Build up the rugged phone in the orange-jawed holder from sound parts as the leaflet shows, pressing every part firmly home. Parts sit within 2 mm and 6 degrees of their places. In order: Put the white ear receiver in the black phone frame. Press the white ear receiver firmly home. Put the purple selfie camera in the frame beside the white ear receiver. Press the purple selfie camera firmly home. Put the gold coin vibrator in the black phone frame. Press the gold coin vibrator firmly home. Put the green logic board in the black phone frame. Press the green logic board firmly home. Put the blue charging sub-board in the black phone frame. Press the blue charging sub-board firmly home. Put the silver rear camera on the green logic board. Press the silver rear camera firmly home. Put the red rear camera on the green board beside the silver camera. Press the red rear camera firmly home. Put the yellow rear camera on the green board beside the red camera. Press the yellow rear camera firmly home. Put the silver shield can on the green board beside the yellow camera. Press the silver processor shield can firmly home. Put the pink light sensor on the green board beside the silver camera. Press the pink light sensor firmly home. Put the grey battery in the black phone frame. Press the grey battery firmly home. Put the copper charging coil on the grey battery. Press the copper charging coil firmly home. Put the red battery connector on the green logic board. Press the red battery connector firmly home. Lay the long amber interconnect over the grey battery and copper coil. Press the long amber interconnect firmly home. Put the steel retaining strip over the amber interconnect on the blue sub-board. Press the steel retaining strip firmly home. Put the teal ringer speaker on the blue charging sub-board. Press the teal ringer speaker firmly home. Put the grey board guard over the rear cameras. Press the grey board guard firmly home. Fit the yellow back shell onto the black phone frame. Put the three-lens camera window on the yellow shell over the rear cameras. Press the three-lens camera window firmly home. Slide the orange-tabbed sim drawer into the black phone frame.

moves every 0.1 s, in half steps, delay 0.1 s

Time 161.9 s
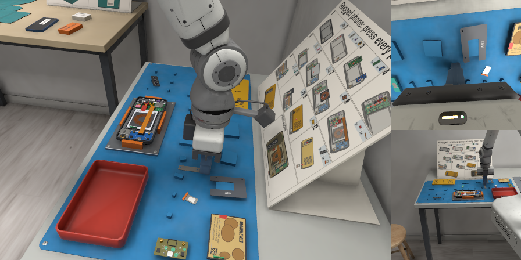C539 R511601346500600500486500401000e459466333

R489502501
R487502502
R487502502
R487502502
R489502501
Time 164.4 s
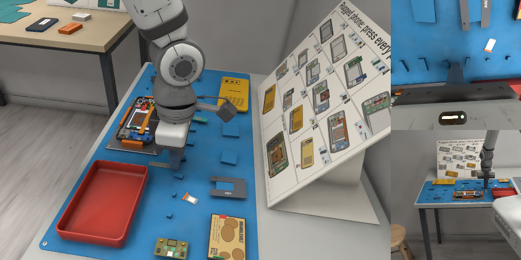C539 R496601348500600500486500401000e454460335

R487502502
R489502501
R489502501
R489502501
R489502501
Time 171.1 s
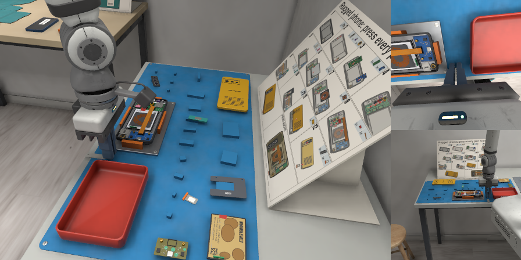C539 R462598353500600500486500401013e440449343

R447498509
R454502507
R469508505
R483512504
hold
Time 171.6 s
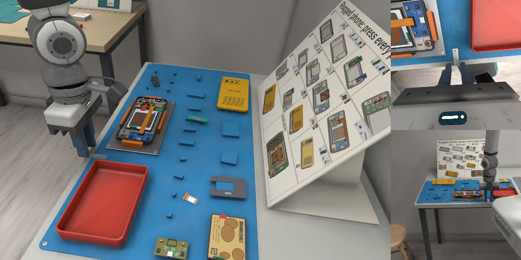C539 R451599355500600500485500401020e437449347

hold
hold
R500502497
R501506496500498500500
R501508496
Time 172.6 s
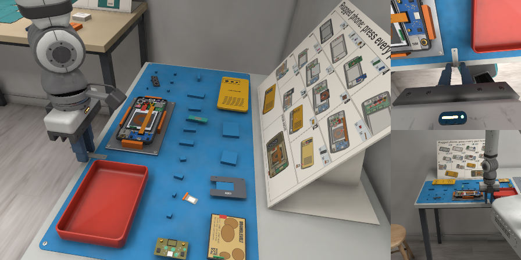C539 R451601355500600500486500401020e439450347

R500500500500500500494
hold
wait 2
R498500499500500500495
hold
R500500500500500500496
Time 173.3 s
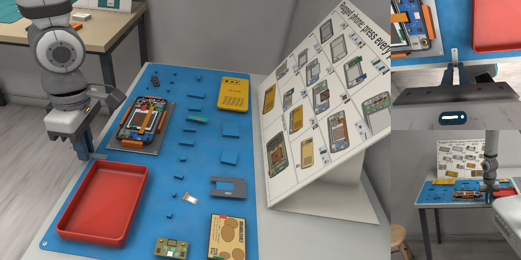C539 R451601354500600500486500401012e439450347

hold
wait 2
R500492500
R498476499
R503460500500492500500
R512450505500474500500
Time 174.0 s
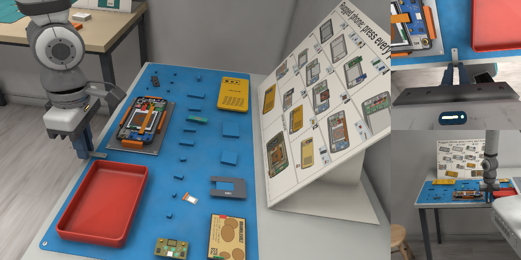C539 R451597354500600500488500401012e436447345

R522458508500454500500
R528476511500434500500
R529490512500424500500
R529496512500420500500
R528498511500420500500
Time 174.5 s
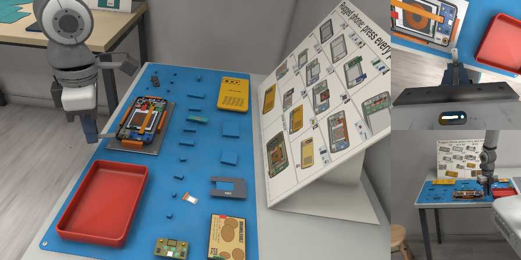C539 R457591357500600500539500408012e432443343

R526500510500420500500
R528500511500420500500
R526500510500420500500
R526500510500420500500
R526500510500420500500
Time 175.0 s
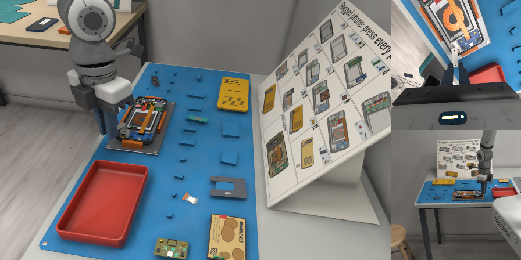C539 R464591360500600500591500459012e435445343

R526498510500418500500
R526498510500418500500
R526500510500420500500
R528500511502420501500
R526500510502420501500
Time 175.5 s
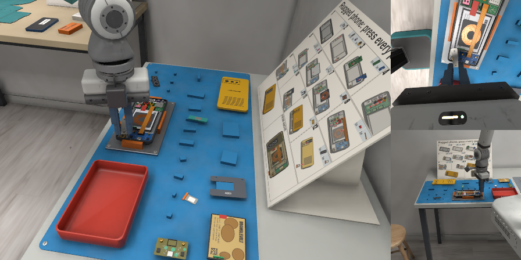C539 R471590362500600500595500532012e437447344

R526500510500420500500
R528500511501420498500
R526500512500420500500
R526502510500422500500
R526504510500424500500
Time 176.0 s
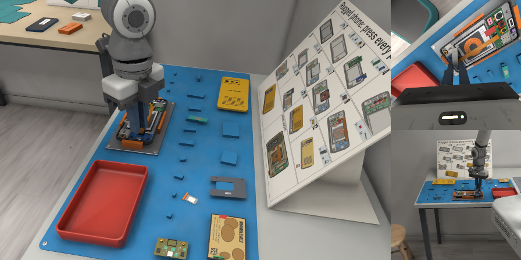C539 R479591366500600500542500591012e440450345

R520508507500442500500
R513514506500468500500
R506514502501486498500
hold
hold
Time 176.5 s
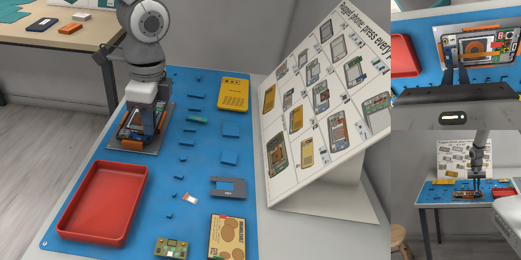C539 R483593367501600500514500599012e443453346

hold
hold
R502502501499498502500
R502504501500494503500
R502506501
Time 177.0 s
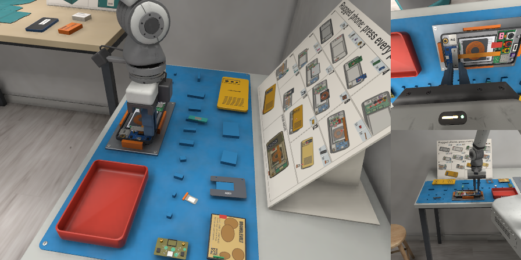C539 R483594367500600500512500599012e443453346

R500504500
R500502500
R500502500
hold
R500500500500500500510
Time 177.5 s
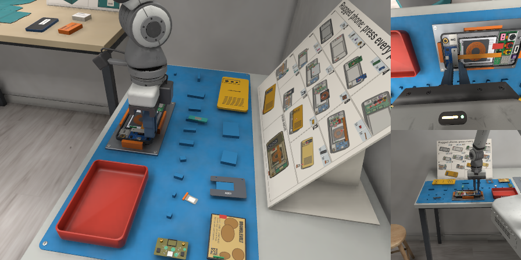C539 R483595367499600500511500599012e444454346

R500500500500500500504
hold
hold
hold
R500494500
R500490500
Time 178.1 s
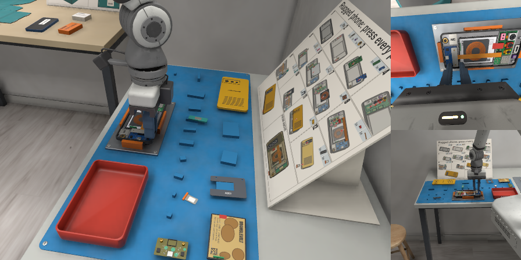C539 R483594367499600500511500599016e444454346

hold
hold
hold
R500500500498500499485
hold
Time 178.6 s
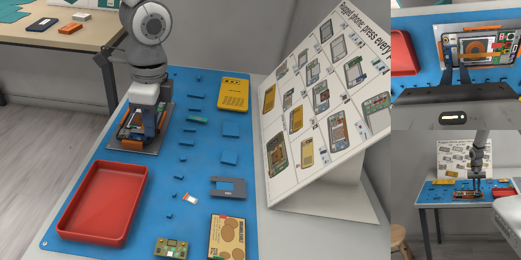C539 R483594367500600500512500599016e443453346

R499500502500500500500
hold
hold
hold
R497498500
R492498501
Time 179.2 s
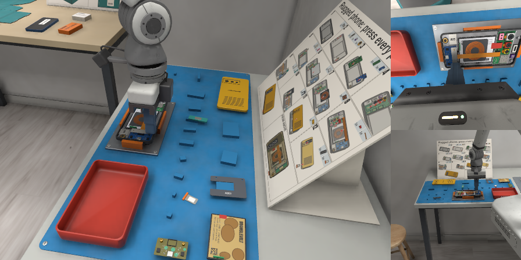C539 R483594367500600500512500599000e443453346

R486500501500502500500
R480500501
R480500501500502500500
R483500501500502500500
R489500501
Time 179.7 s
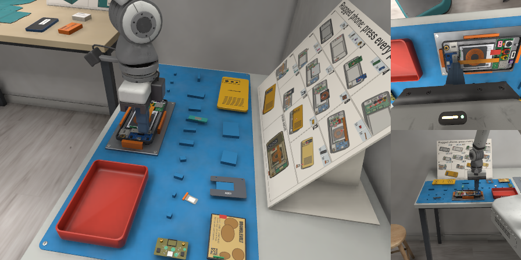C539 R478594367500600500513500599000e441452347

R494504500
R497506500
R500508500
R500510500
R500514500
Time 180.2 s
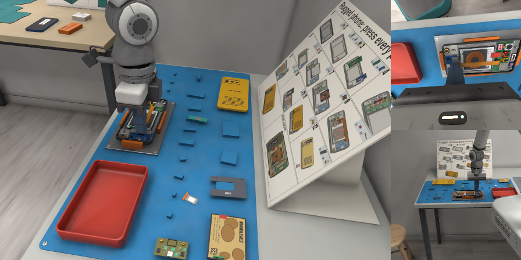C539 R478594367500600500513500599000e442452347

R500516500
hold
hold
R500506500
R500498500
R503486503
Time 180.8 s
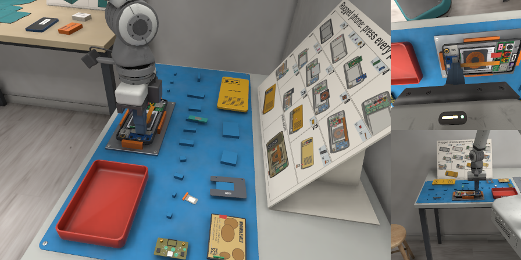C539 R478595367500600500513500599000e442452347

R510476506500502500522
R534478519500504500500
R560486534500506500500
R583496548500510500500
R593500555500512500500
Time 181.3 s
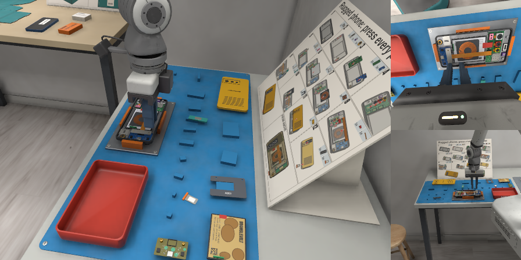C539 R489590374500600500518500598022e444455348

R591500554500510500500
R581504547501508498500
R560516534501506498500
R540526524501506498500
R521528513
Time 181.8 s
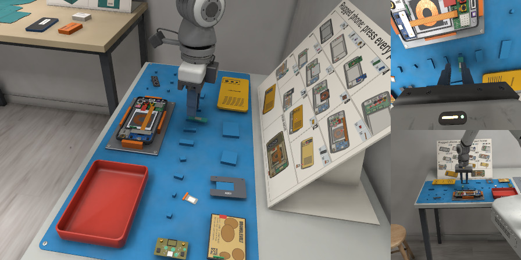C539 R508594385499600500525500597022e452468353

R507524504
R500512500
hold
hold
R497502500498498499500
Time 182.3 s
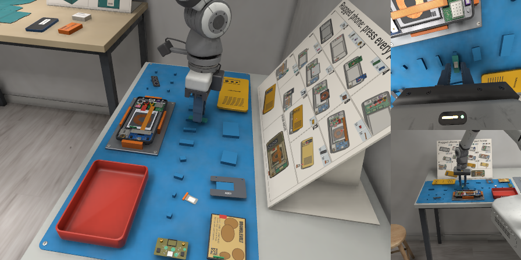C539 R509597386500600500526500597022e454470354

R497506500498496499500
R499508502
R500506500
R500504500
hold
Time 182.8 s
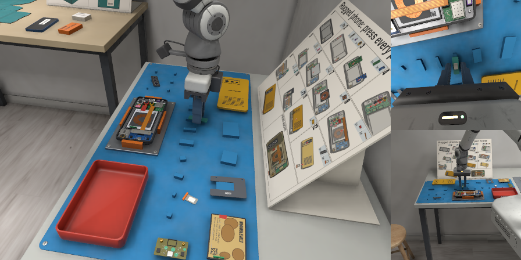C539 R509598386500600500524500597022e454471355

hold
R500500500
hold
hold
R500500500500500500496
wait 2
R500498500500500500496
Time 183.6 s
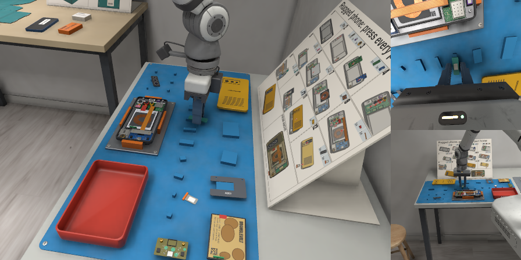C539 R509599386500600500524500597018e454471355

hold
R500498500500500500496
hold
hold
R500492500
R500476500
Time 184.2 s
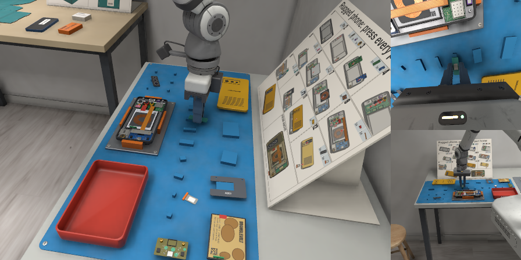C539 R509598386500600500524500597014e454471354

R487464491
R463460475500498500500
R439466457500494500500
R418482442499490502500
R408496435500490503500
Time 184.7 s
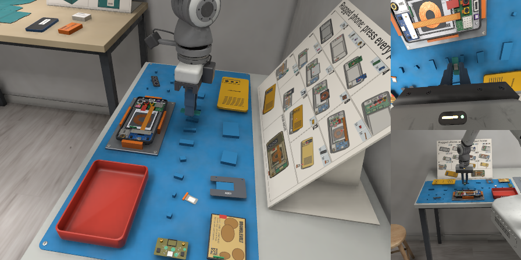C539 R500590380501600500521500598014e446458349

R409500436500492503500
R421500444499492502500
R436504455500494500500
R455510469500496500500
R478518483
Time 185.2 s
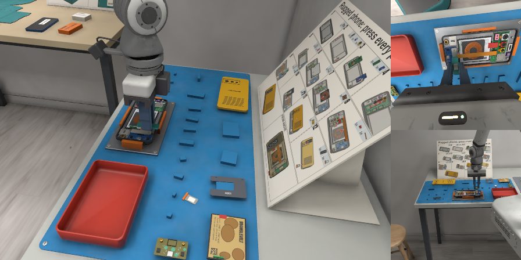C539 R479590365500600500514500599014e440450344

R492516493
hold
R500502500
hold
hold
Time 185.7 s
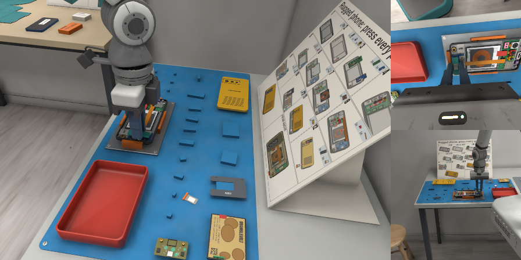C539 R477593364500600500514500599014e441451344

hold
R497500500
R499504502500498500500
R499506502
R500504500
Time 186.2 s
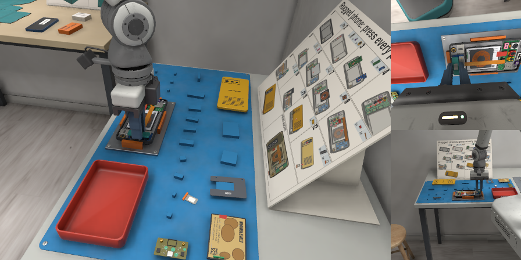C539 R477594364500600500513500599014e441451345

R500502500
R500502500
hold
R500500500500500500510
R500500500500500500505
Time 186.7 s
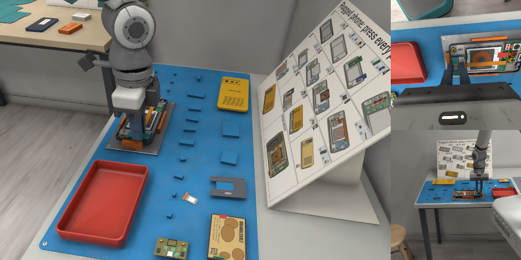C539 R477594364500600500513500599014e442452345

hold
hold
hold
hold
R500498500
R500494500
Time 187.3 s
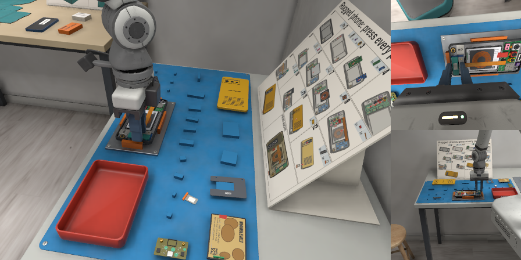C539 R477594364500600500513500599019e442452345

R500492500
hold
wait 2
R500500500500500500482
hold
hold
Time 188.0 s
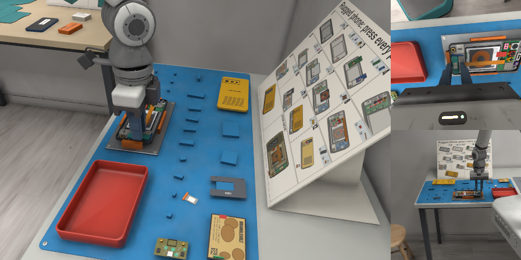C539 R477593364500600500513500599015e441451345

hold
hold
hold
R498498499
R498498499500502500500
R498500499
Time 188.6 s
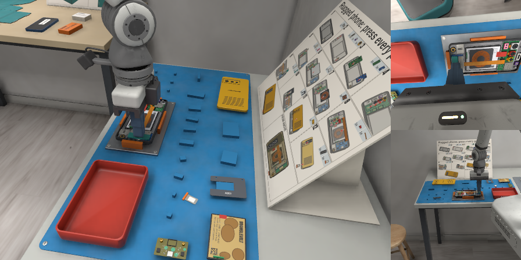C539 R477593364500600500513500599000e441451345

R498504499
R498508499
R500510500
R500510500
R500514500
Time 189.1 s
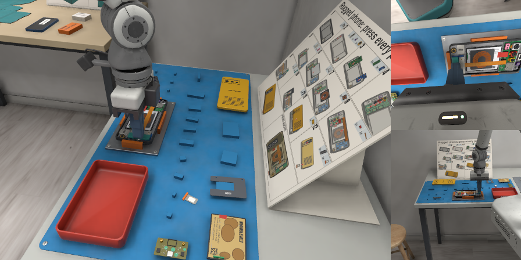C539 R477594364500600500514500599000e442451345

R500516500
hold
hold
R500506500
R500496500
R504484498
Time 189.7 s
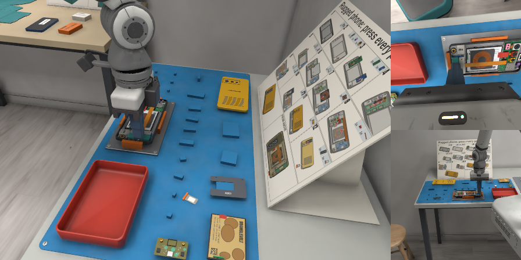C539 R477594364500600500514500599000e442451345

R512472492500500500540
R537474476500500500540
R567484460500498500540
R591494444500496500540
R602498438500496500540
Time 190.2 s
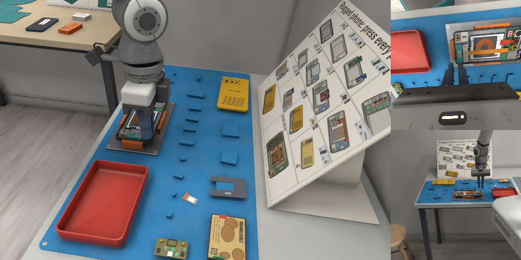C539 R487589357500600500513500599019e445451338

R605500435500496500500
R605500435
R602502438500496500500
R591506444
R568520459500498497500
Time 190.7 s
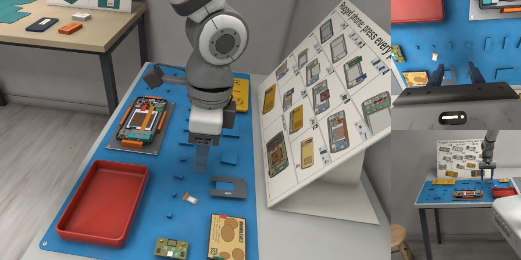C539 R515590340499600500509500600054e457461327

R544532474
R521534489
R507528495
R501516498
R498506499500500500500
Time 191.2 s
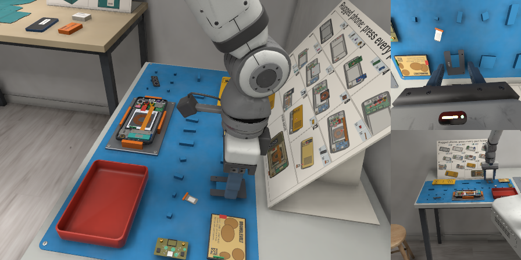C539 R523597335500600500509500600054e462468325

hold
R499498502
hold
hold
hold
R500498500
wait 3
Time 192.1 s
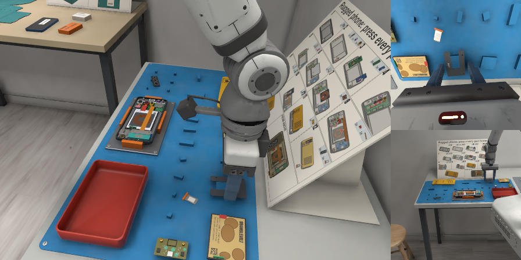C539 R523597335500600500509500600054e462468325

R501502498500498500500
R503506497500496500500
R503508497
R501508498
hold
R497504500
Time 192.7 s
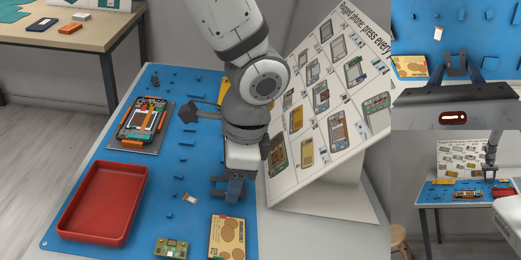C539 R523599335500600500507500600054e463470325

hold
hold
hold
R500500500500500500497
hold
hold
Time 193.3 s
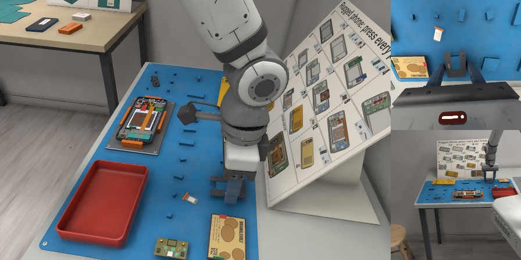C539 R523599335500600500507500600051e463470325

R500498500500500500497
hold
R500498500500500500497
R500500500
R500500500500500500497
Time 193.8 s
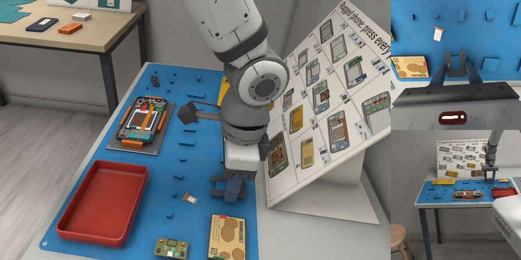C539 R523599335500600500507500600046e463470325

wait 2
R500492500
R500476500
R491462511
R478454528
R461462554500502500500
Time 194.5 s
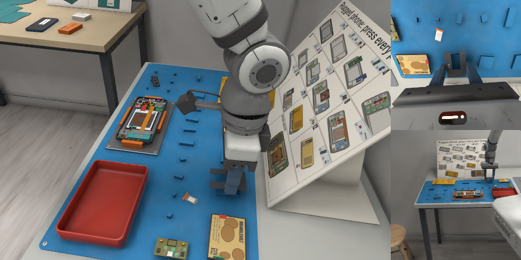C539 R521592338500600500507500600046e459464326

R443478577
R432490592500504500500
R428496597
R428500597500504500500
R430500595
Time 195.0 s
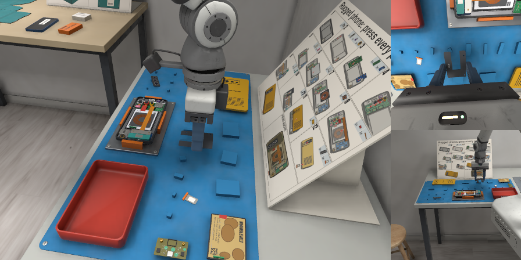C539 R504589361500600500510500600046e450457340

R430500595500504500500
R430500595
R431500591502504501500
R436500585502504501500
R445504574
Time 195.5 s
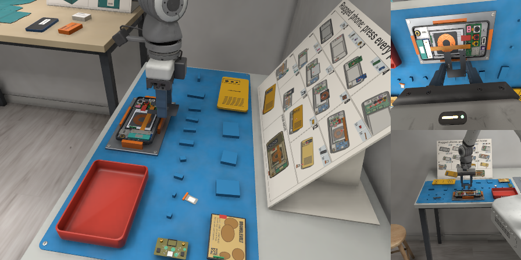C539 R486589386500600500513500599046e440456355

R454508561500502500500
R470514540
R487518518
R497518503
hold
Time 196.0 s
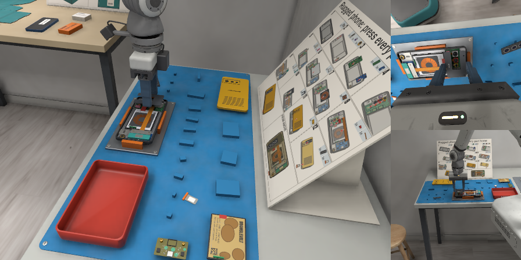C539 R479593395500600500514500599046e438458361

hold
hold
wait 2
R501500498
hold
hold
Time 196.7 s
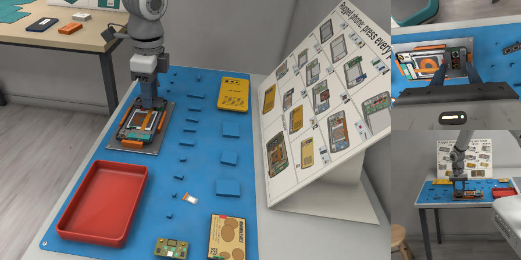C539 R479593395500600500514500599046e438458361

hold
R502502501
R500504503
hold
R500504500
hold
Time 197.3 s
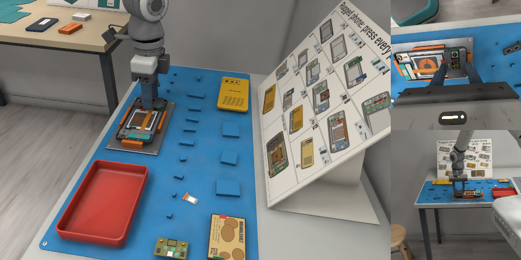C539 R479594395500600500514500599046e439459362

hold
R500500500
R500500500500500500504
hold
hold
hold
